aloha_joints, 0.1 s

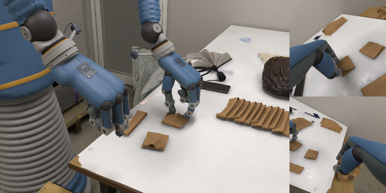R joints 133 11 5 106 -1 10 -4, 740 -258 956, 0 14 -99, 100 -1 -1, 14, tips 26 47 198, 28 104 200, 11 70 120, -18 65 107. L joints 109 8 30 87 -125 -29 109, 798 108 833, 1 0 -100, -100 4 -1, 18, tips 27 -44 198, 28 -106 200, 11 -70 119, -18 -65 107. Torso joints 315. Camera 1153 -800 1411, -43 77 -47, 87 49 0
[1.906, 0.141, 0.516, 1.527, -2.176, -0.513, 1.902, 0.12, 0.027, -0.044, 0.198, 0.028, -0.106, 0.200, 0.011, -0.070, 0.119, -0.018, -0.065, 0.107, 2.317, 0.189, 0.086, 1.851, -0.015, 0.171, -0.073, 0.09, 0.026, 0.047, 0.198, 0.028, 0.104, 0.200, 0.011, 0.070, 0.120, -0.018, 0.065, 0.107, 0.315]

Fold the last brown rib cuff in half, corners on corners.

[1.937, 0.148, 0.513, 1.550, -2.156, -0.510, 1.889, 0.12, 0.027, -0.044, 0.198, 0.028, -0.106, 0.200, 0.011, -0.070, 0.118, -0.018, -0.065, 0.106, 2.317, 0.189, 0.086, 1.852, -0.015, 0.171, -0.073, 0.09, 0.026, 0.047, 0.198, 0.028, 0.103, 0.200, 0.011, 0.070, 0.120, -0.018, 0.065, 0.107, 0.315]
